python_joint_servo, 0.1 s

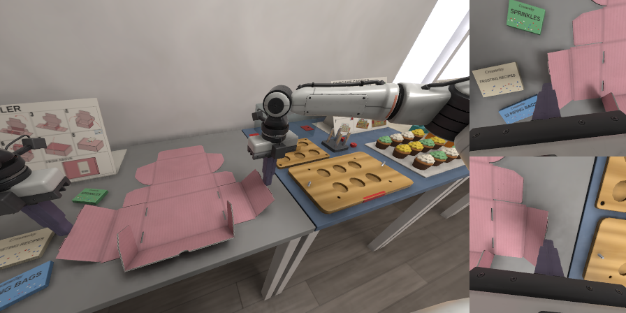R joints 110 45 -109 99 103 -85 50, 472 -236 68, -1 -2 -100, 0 -100 2, 0. L joints 116 55 -117 98 -77 84 -140, 470 315 69, 0 2 -100, 1 -100 -2, 0. Torso joints 296. Base. Camera 152 -26 440, 77 -24 -60, -29 -96 0
right.servo_j([1.921, 0.792, -1.898, 1.723, 1.794, -1.485, 0.881])
right.gripper.move(0.000)
left.servo_j([2.030, 0.957, -2.040, 1.717, -1.340, 1.464, -2.449])
left.gripper.move(0.000)
torso.move(0.296)
base.move(0.000, 0.000, 0.000)

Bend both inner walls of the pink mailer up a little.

right.servo_j([1.940, 0.763, -1.906, 1.714, 1.829, -1.470, 0.890])
right.gripper.move(0.005)
left.servo_j([2.030, 0.935, -2.026, 1.713, -1.315, 1.462, -2.437])
torso.move(0.295)
